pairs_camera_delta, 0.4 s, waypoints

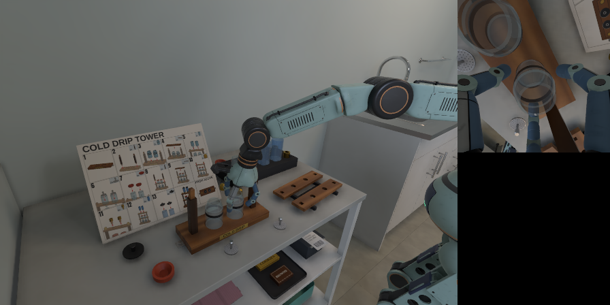R 22 159 816, -21 85 49, 42 -38 83, 71, tips 0 -44 146, 37 22 147, -38 22 147. Base. Camera 568, 3 -91 -42

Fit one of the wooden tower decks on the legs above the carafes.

position x=+11 y=-60 z=-34 rotation rx=+0.0 ry=-0.7 rz=-0.3 grip=+1 thumb thumb_x=+0 thumb_y=-1 thumb_z=+0 index index_x=+1 index_y=+1 index_z=+0 middle middle_x=-1 middle_y=+1 middle_z=+0 | base forward=+0 left=+0 turn_left=+0.0
